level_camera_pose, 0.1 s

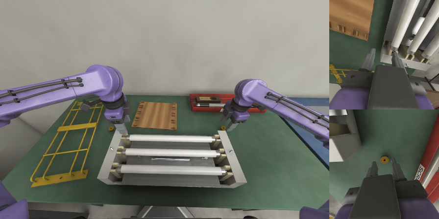R 305 447 329, 0 100 1, -12 -1 99, 42. L -164 374 274, 0 100 0, 5 0 -100, 50. Base. Head 0 46. Camera 489, 0 72 70, 100 0 0
R576612332500600501488499599042 L459594318500600500505500400050 B500500500 E500500

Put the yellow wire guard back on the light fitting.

L443595321499600500507500400050
